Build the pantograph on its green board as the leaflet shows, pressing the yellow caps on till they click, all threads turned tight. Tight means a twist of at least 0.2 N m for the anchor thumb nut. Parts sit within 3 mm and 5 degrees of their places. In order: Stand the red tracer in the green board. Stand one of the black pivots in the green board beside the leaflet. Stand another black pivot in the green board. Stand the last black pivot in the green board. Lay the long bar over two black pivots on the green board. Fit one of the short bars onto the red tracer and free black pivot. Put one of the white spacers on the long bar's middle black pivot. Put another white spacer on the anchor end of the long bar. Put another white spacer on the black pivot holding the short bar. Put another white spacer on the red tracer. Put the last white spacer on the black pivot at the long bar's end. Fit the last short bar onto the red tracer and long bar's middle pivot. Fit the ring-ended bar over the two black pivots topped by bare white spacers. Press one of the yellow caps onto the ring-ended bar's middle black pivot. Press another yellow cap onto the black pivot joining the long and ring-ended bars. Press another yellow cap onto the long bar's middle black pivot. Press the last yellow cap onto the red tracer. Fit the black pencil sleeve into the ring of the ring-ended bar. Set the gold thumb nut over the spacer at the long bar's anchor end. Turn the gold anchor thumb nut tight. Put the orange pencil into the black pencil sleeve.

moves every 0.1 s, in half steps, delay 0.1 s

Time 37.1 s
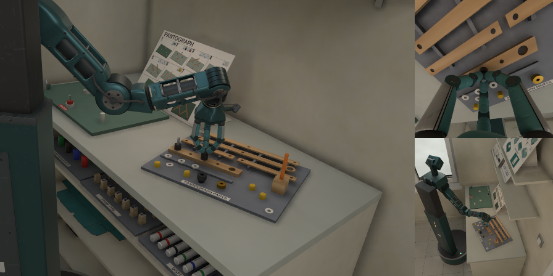C525 R515637523500600500502500400006t500489652i510506653m490506653e451592497

Rt500501499i497498498m503498498
Rt500505497i494496495m508496495
Rt500507497i494496495m509495495
hold
hold
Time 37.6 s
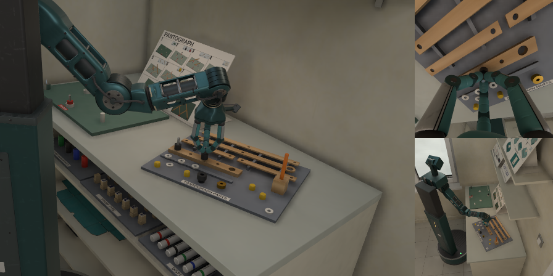C525 R515637523500600500502500400004t500489652i508505652m491505652e451592497

R492478507500498500500
R484456515
R462450537500496500500
R440454557499494502500
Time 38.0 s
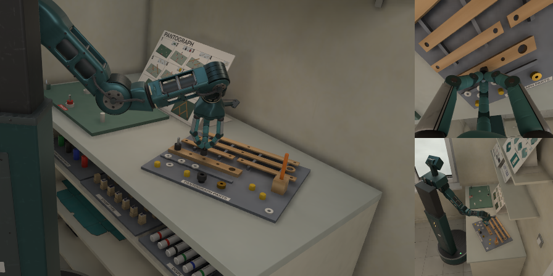C525 R513632524500600500503500400004t500489652i508505652m491505652e451592498

R426462569499494502500
R422472574500494500500t500507497i492496496m509494495
R421480576500494500500t500508496i491495495m510493494
R421482576499492502500m510493494
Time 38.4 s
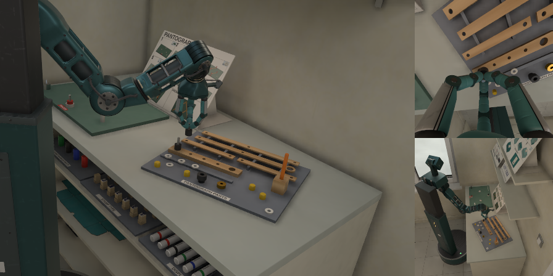C525 R496623540501600500508500400003t500490652i508505652m491505652e441598507

R420484577500492503500t500506497i493496496m509494495
R420486577502494501500t500507496i492495495m510493494
R420488577502494501500t500505497i494497497m507495496
R420492577502492501500m507495496
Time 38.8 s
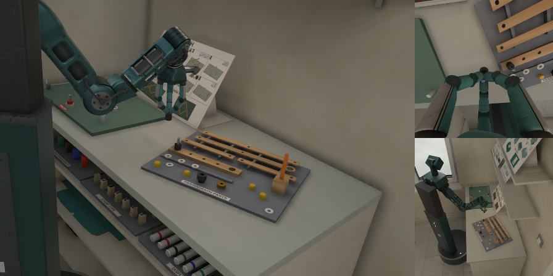C525 R479620557500600500513500401003t500490652i508505652m491505652e433601514

R420494577500492500500m507495496
R420494577500492500500m507495496
R421496576502492501500m507495496
R420498577502492501500m507495496
